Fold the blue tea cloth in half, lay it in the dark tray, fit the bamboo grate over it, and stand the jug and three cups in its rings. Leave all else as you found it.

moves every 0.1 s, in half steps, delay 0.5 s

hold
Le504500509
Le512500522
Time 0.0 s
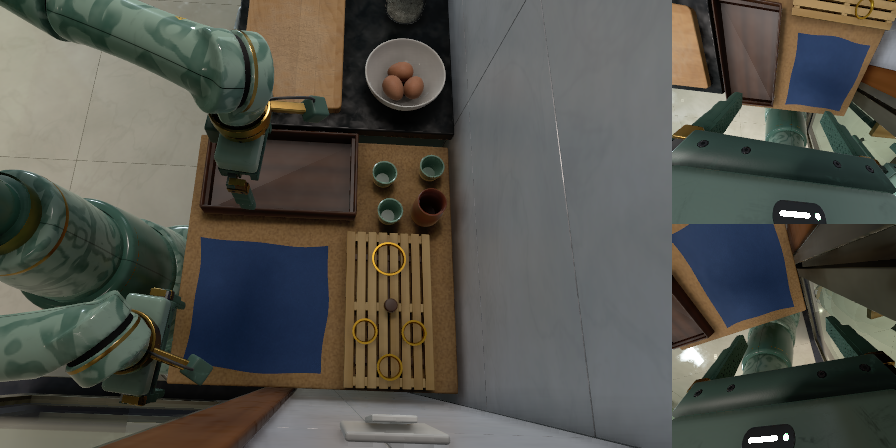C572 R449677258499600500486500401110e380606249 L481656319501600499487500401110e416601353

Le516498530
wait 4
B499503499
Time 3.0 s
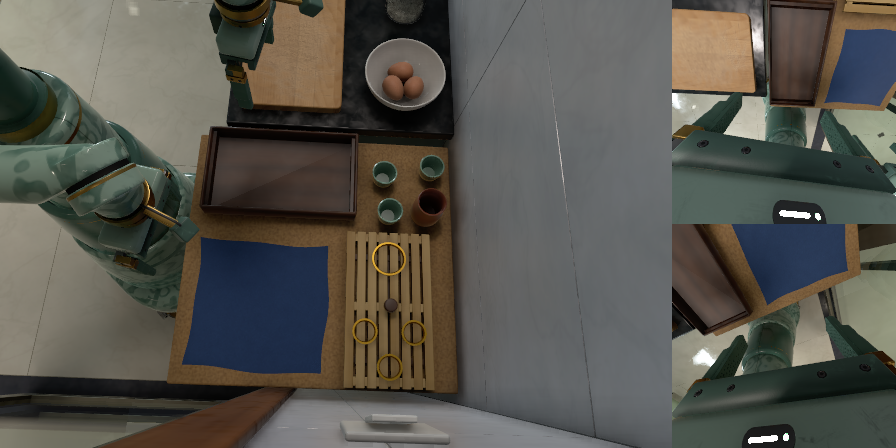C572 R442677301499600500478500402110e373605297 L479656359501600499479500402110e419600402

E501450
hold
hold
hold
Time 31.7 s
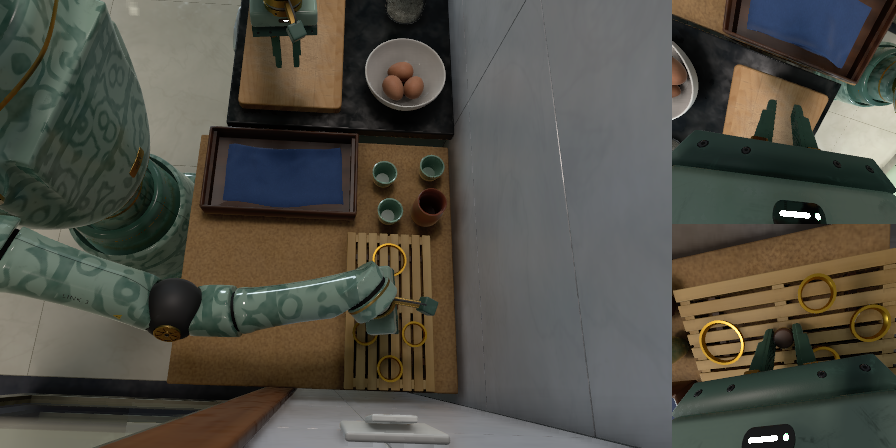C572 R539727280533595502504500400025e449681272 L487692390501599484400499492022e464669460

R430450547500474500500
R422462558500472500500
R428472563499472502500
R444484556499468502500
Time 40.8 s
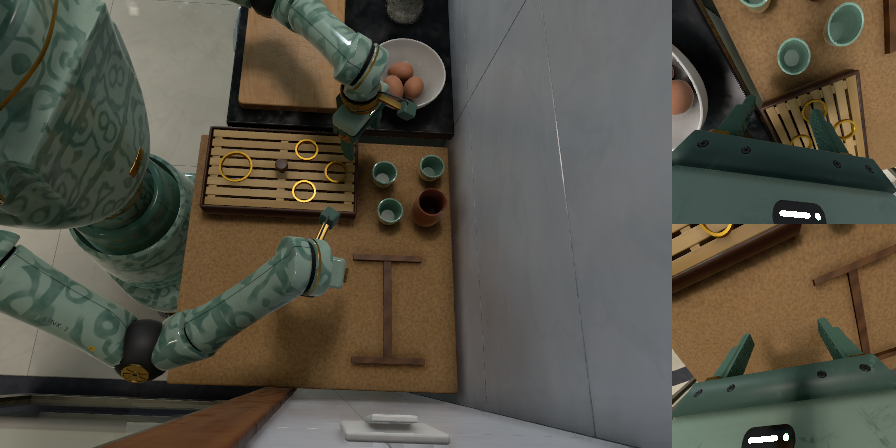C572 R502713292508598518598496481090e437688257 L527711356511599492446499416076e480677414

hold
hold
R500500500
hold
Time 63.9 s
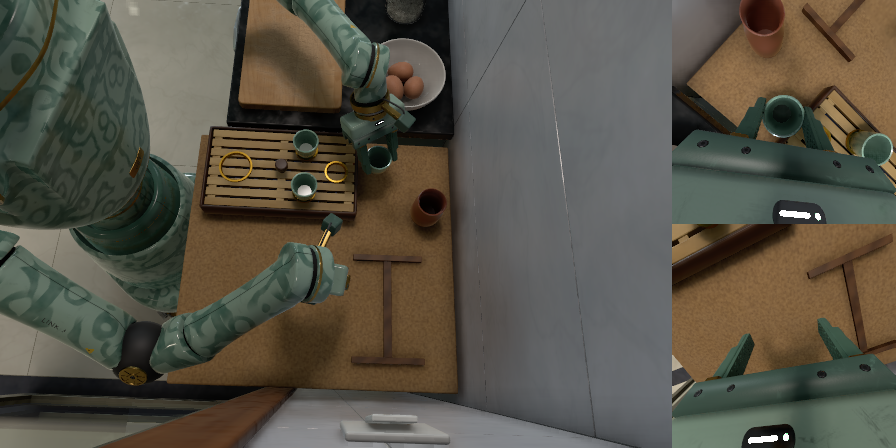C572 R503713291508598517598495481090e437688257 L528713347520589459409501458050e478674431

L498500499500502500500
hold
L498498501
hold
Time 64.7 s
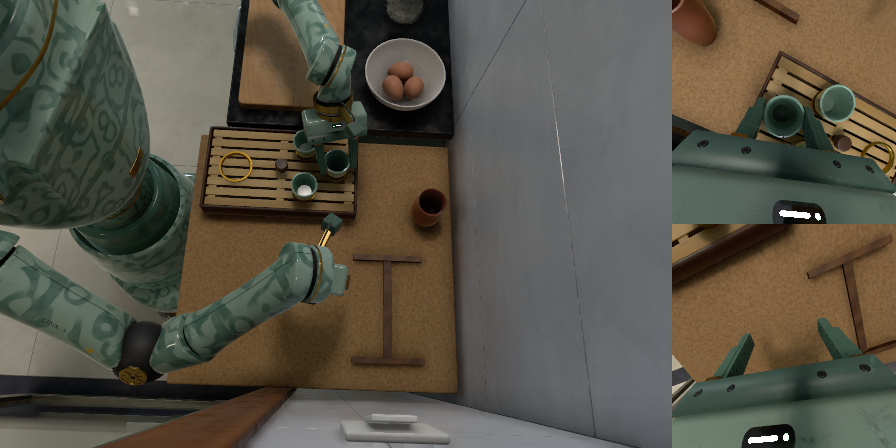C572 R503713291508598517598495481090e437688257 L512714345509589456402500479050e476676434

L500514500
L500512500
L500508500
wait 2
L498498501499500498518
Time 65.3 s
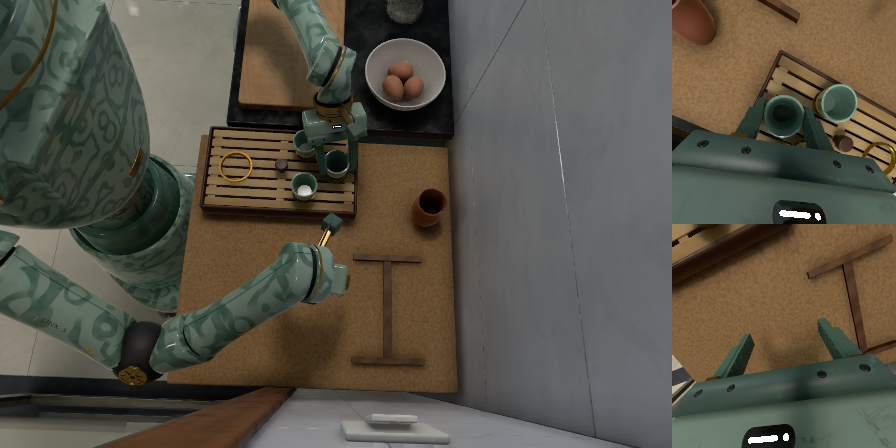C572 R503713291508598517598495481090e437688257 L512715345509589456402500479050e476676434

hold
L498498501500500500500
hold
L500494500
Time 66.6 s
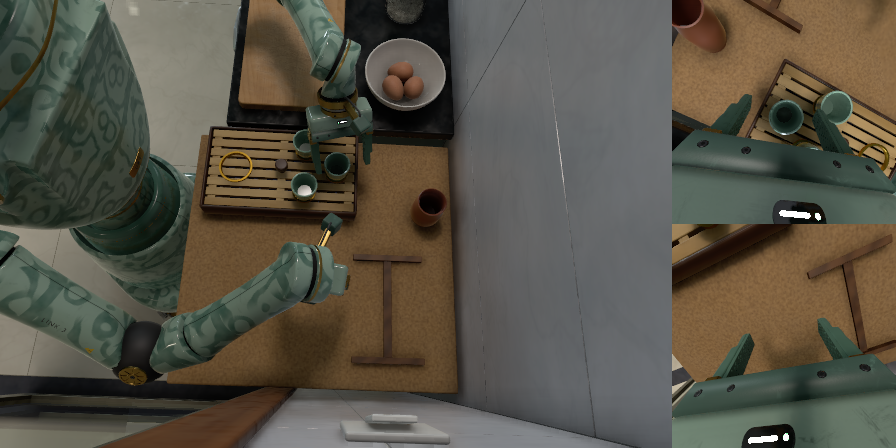C572 R503713291508598517598495481090e437688257 L518709344513589455404501473086e478673431

L587514477492468492500
L577518480494472493500
L560518484495476495500
L533512493
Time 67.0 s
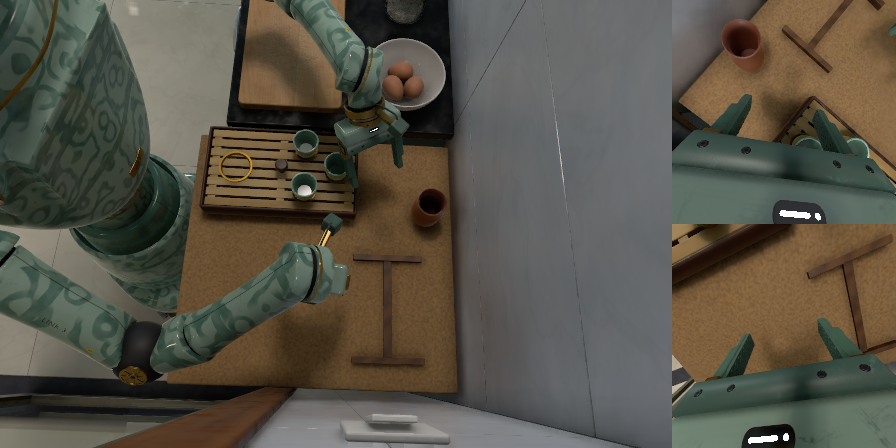C572 R503713291508598517598495481090e437688257 L533708339525586455412501453086e480673424

hold
L501498502499498498500
hold
L500500500
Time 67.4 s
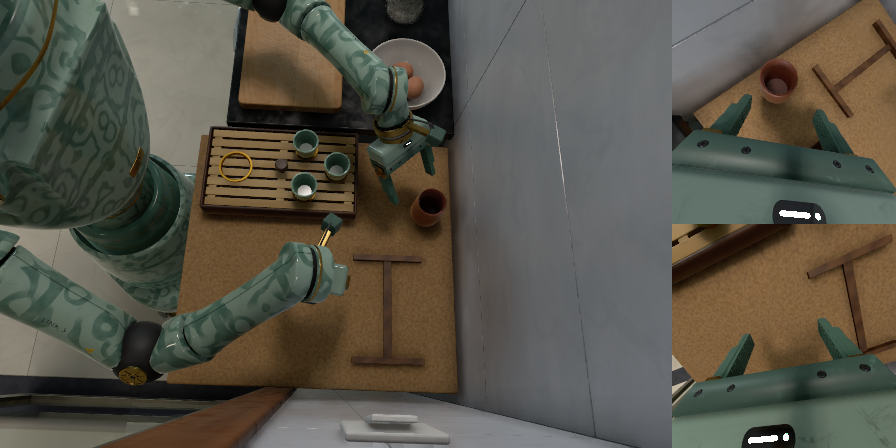C572 R503713291508598517598495481090e437688257 L551711334538582457425500434086e482673412

hold
hold
hold
L506514490
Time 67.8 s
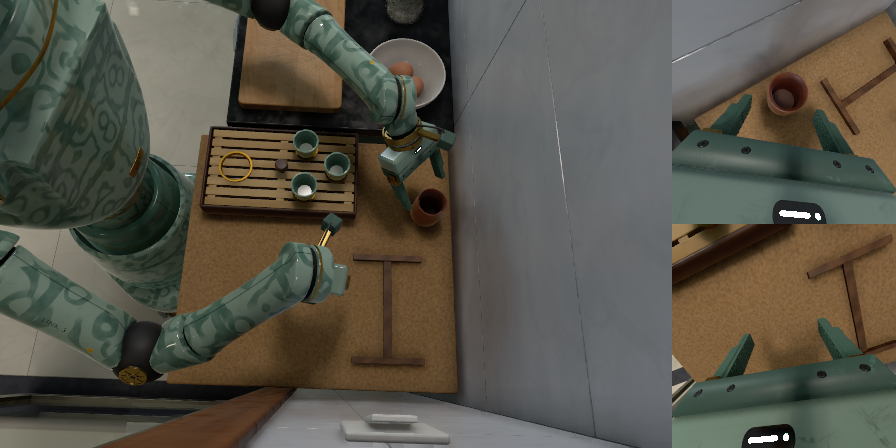C572 R503713291508598517598495481090e437688257 L555712333542581458429500430086e482673408

L514532482
L519542476
L519544476
L517540479
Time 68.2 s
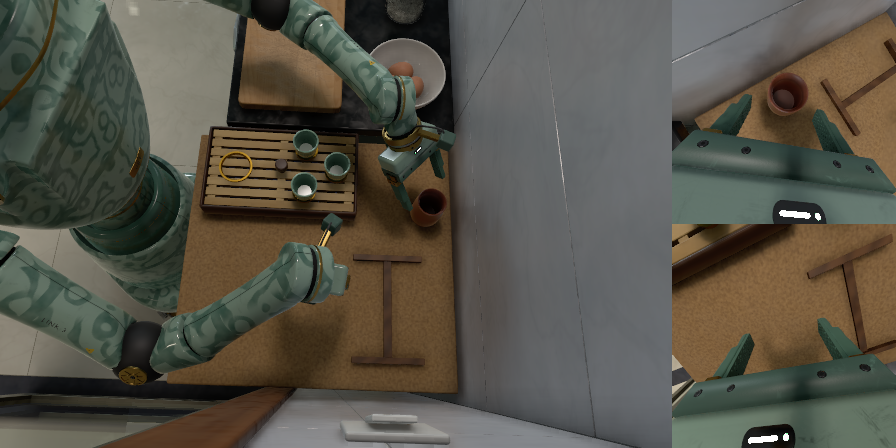C572 R503713291508598517598495481090e437688257 L555713333542581458429500429086e482673408

L514532484
L508516490
L501504498500500500500
hold
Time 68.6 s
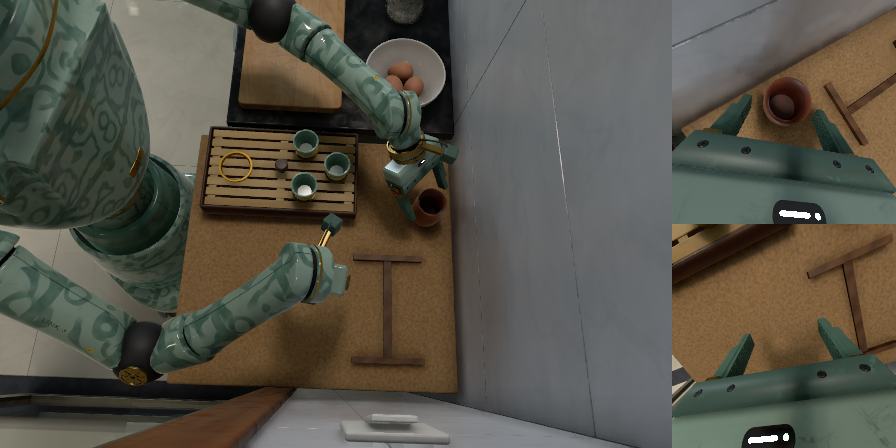C572 R503713291508598517598495481090e437688257 L559721329541581458429500429086e481673399

L501498502500500500468
hold
hold
hold
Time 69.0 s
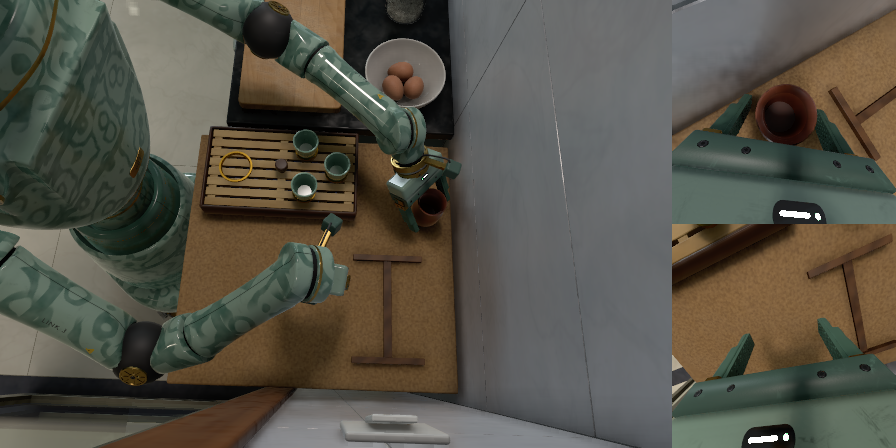C572 R503713291508598517598495481090e437688257 L561725326541581458429500430086e480672392

hold
L498498501500500500492
hold
hold
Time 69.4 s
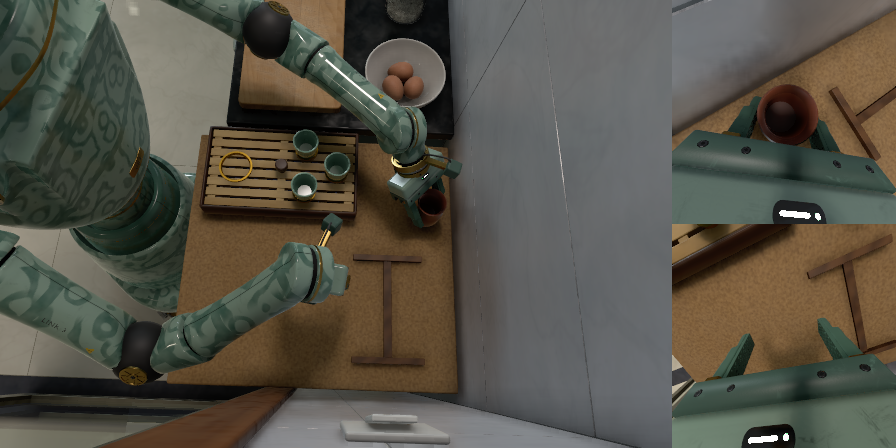C572 R503713291508598517598495481090e437688257 L561725326541581458429500430061e480672392

L498468499500506500500
L496434499500514500500
L492404500500520500500
L486396502500524500500
L460414504498528501500
L432444510498530501500e505508573
L405474517500532500500
L389490519501534502500
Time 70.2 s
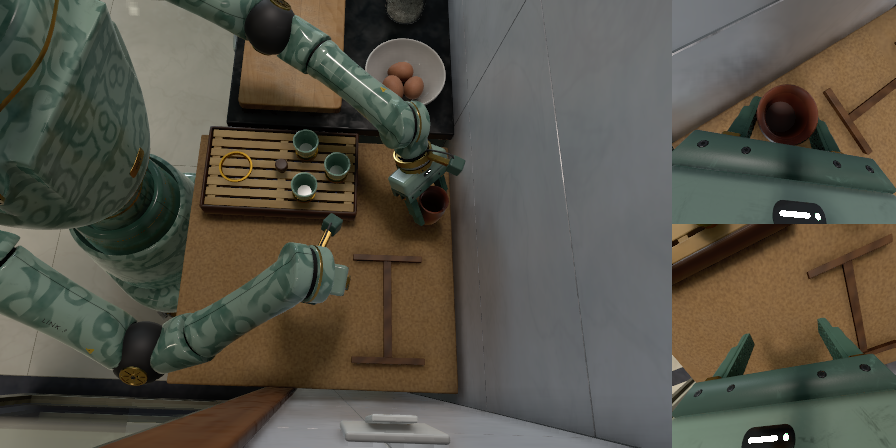C572 R503713291508598517598495481090e437688257 L560719326539581457426500433061e481670394

L381498521501534502500
L381500521501534502500
L381500521501534502500
L381500521501534502500
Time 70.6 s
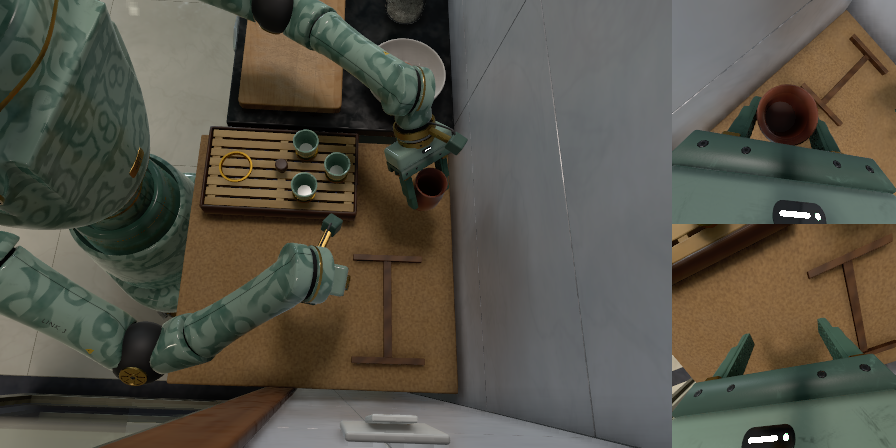C572 R503713291508598517598495481090e437688256 L550701328530580449413501450061e483670410

L381500521501534502500
L381498519501534502500
L379498521501534502500
L379500521501534502500
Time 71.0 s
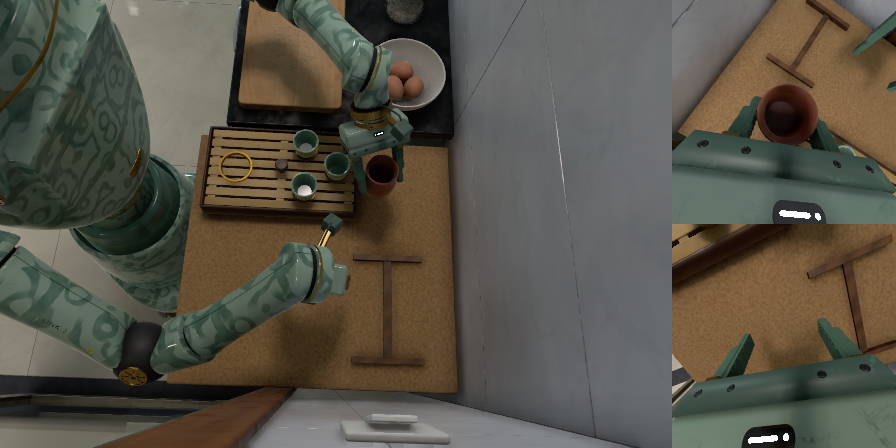C572 R503713291508598517598495481090e437688256 L529701332519581444405501470061e480674422

L379500521501534502500
L380500523501534502500
L382500523501534502500
L386502522501534502500
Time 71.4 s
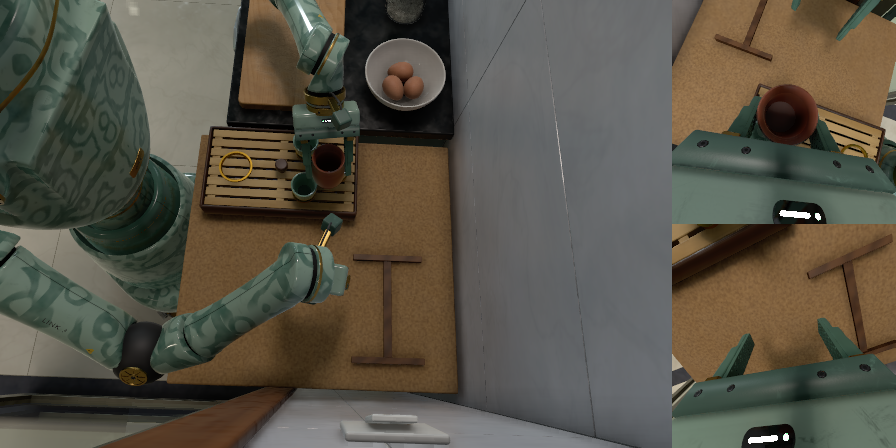C572 R503713291508598517598495481090e437688256 L501701338503581441400501496061e475677437

L410516518501530502500e481518513
L437532512501524502500
L467548507500516500500
L488554503500510500500
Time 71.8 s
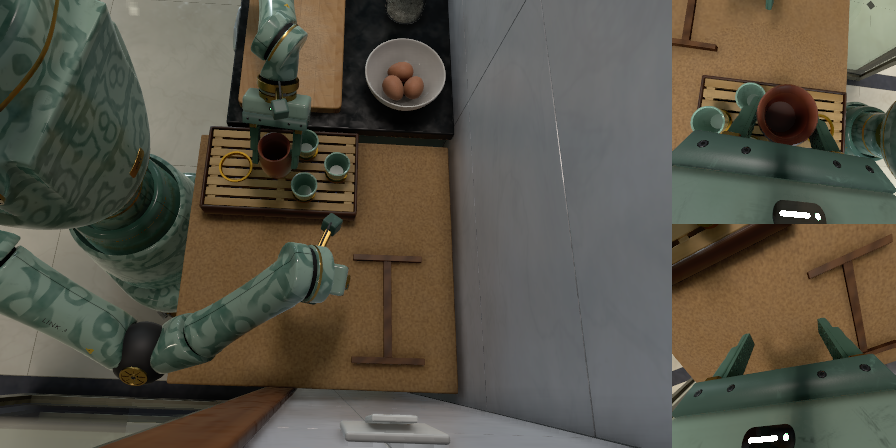C572 R503713291508598517598495481090e437688256 L479701342491581442401501517061e472678443

L496536501500506500500
hold
hold
hold
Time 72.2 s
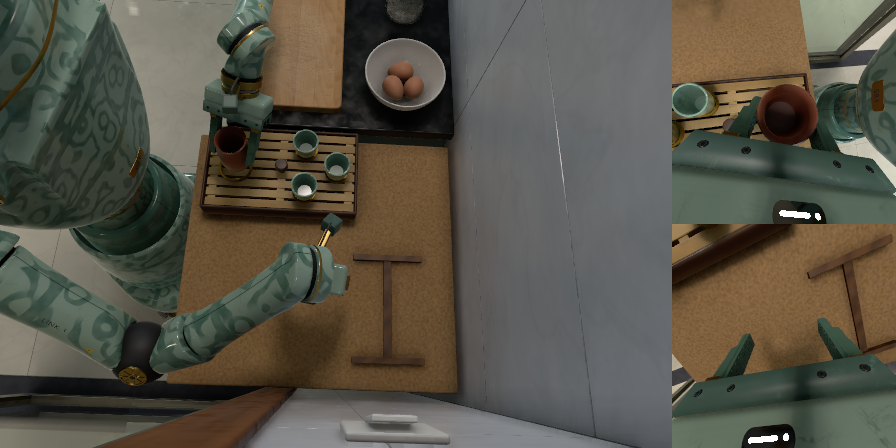C572 R503713291508598517598495481090e437688257 L460705347478581446407500537061e468681446

hold
L501506502501500502500
L499512504
L499514502
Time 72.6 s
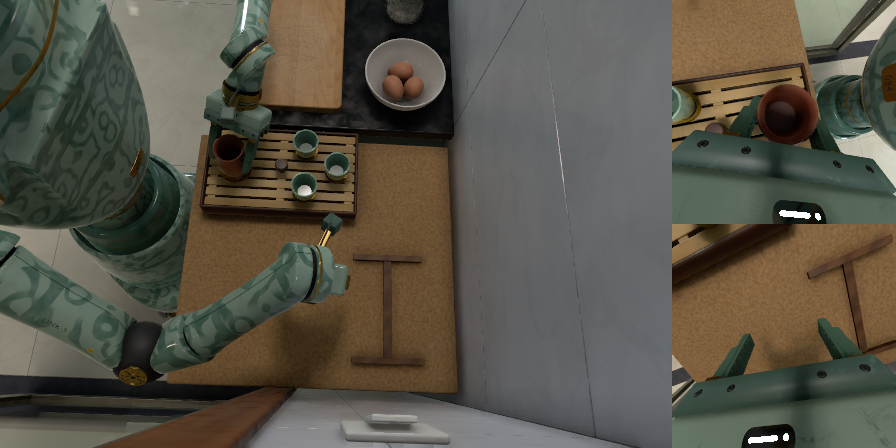C572 R503713291508598517598495481090e437688257 L459713347476581447409500542061e465685446

L498512501
L498506501
hold
hold
L500500500500500500519
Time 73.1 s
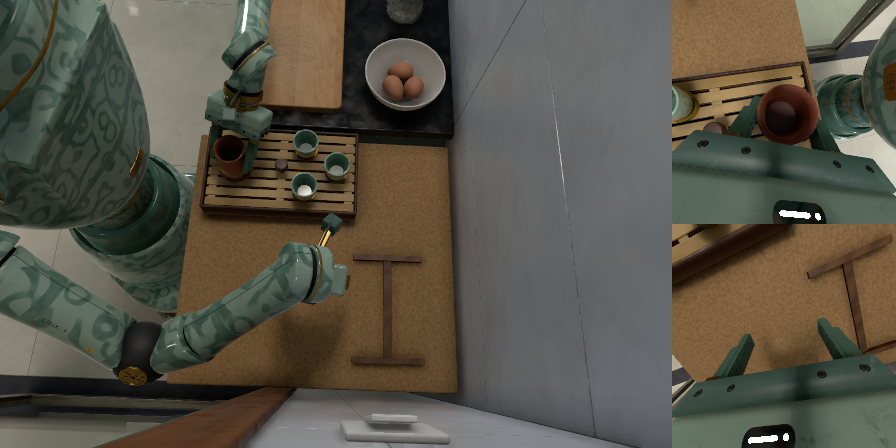C572 R503713291508598517598495481090e437688257 L459715347475581447409499542061e464686447

hold
hold
L498498501
L498494501
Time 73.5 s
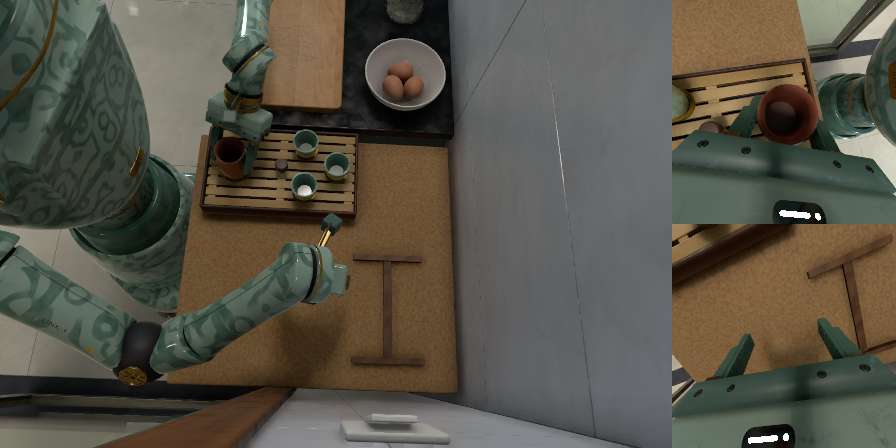C572 R503713291508598517598495481090e437688257 L459716347475581447409500542061e463686447

L498470501
L501442502500500500530
L504422509
L509416518502496499500
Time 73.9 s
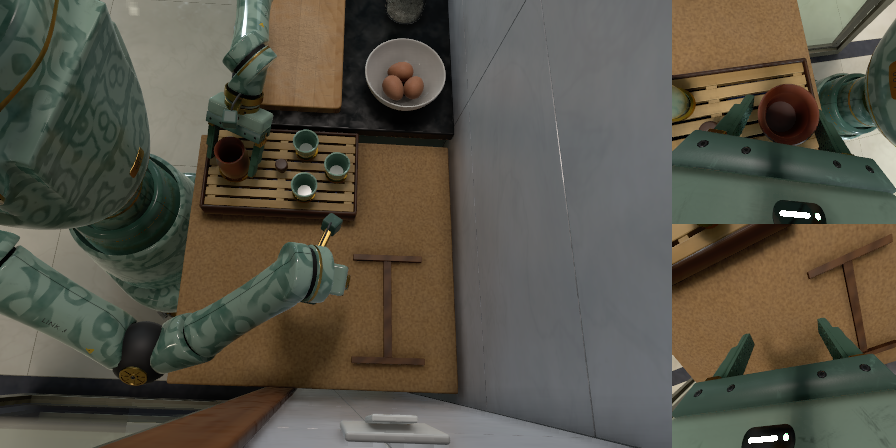C572 R503713291508598517598495481090e437688257 L459716347475581447409500542080e463686447

L521436542512486499500
L532464566520478497500
L540480580524474496500
L542482588524474496500
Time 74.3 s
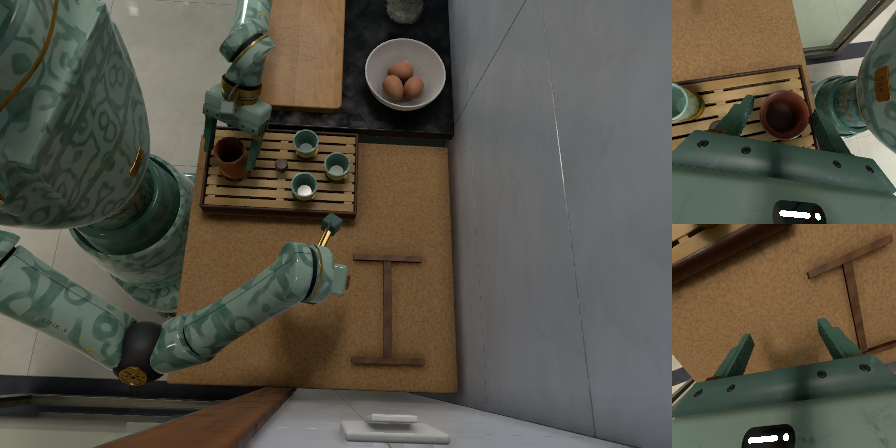C572 R503713291508598517598495481090e437688257 L459705348475581447409500542109e467680447

L544482590524472496500e474452550
L544484590526472495500
L543484592526472497500
L542482588526474497500
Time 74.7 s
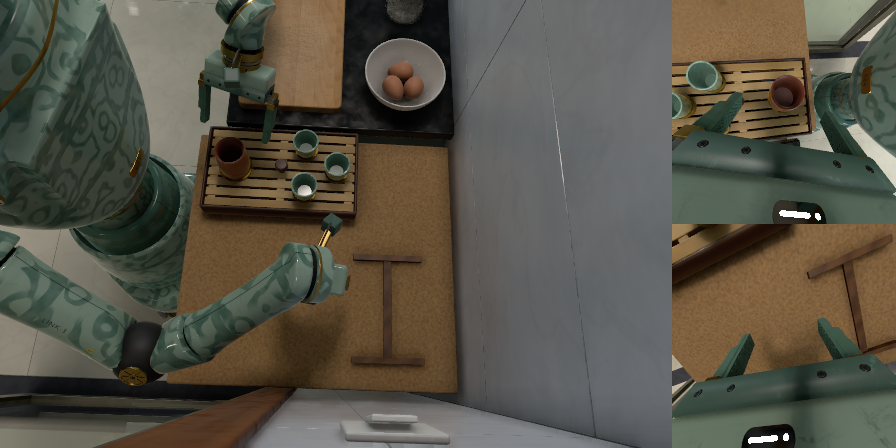C572 R503713291508598517598495481090e437688257 L466696360485587454404498528110e469666455

L534484574522478496500
L525490557516484498500
L515494533510490499500
L505498511504496499500
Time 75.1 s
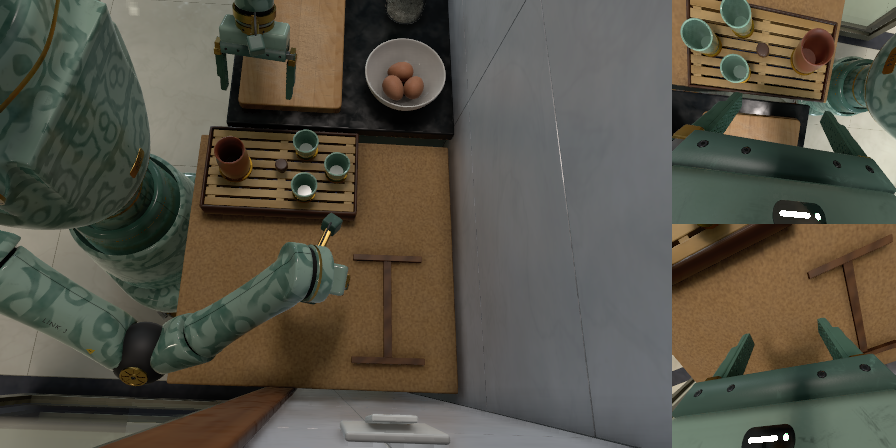C572 R503713291508598517598495481090e437688256 L474692377495594466401498510110e464659464

hold
hold
hold
hold
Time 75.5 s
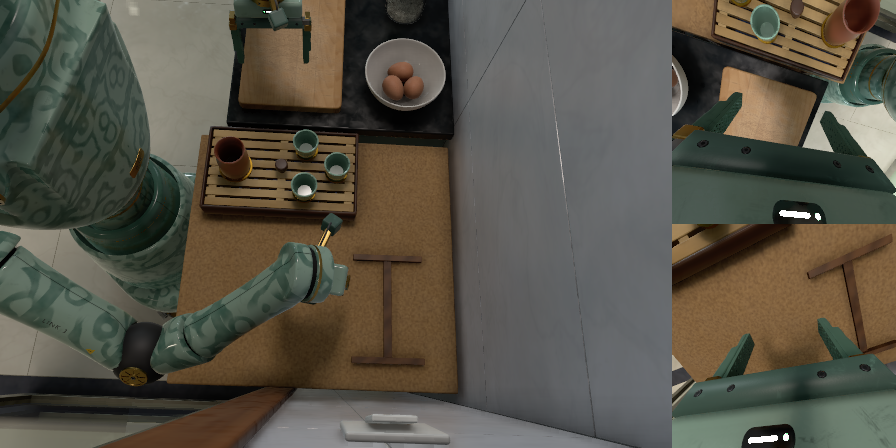C572 R503713291508598517598495481090e437688256 L481689391501598479400499495110e459651470

hold
hold
hold
hold
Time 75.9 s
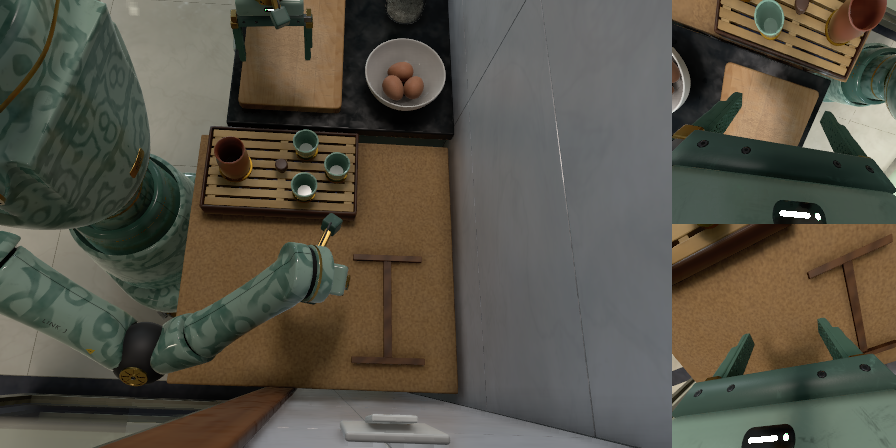C572 R503713291508598517598495481090e437688256 L481690391501598479400500495110e459651470

hold
hold
hold
hold
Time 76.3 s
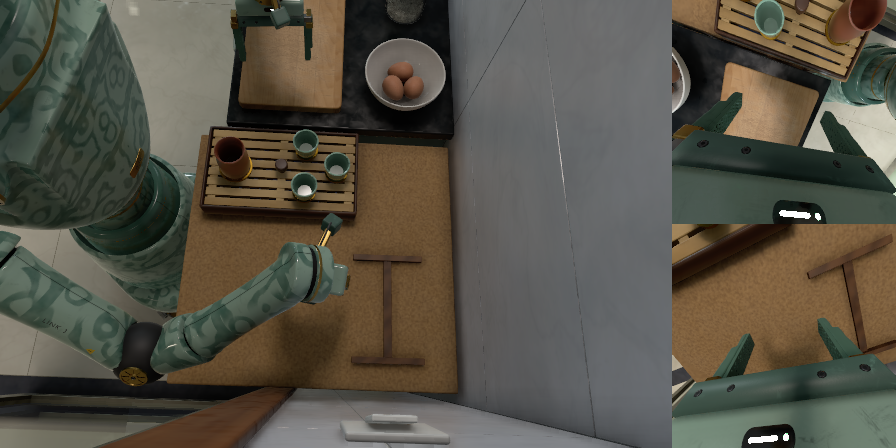C572 R503713291508598517598495481090e437688256 L481690391501598479400500495110e459651470

hold
hold
hold
hold
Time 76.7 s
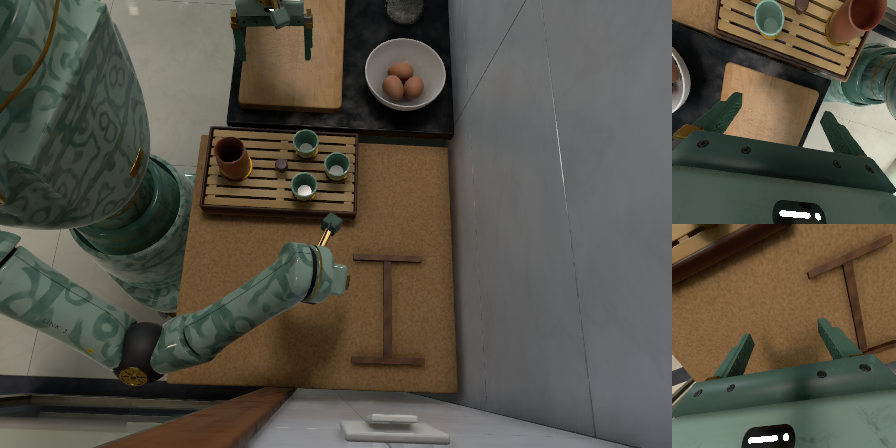C572 R503713291508598517598495481090e437688256 L481690391501598479400500495110e459651470

done
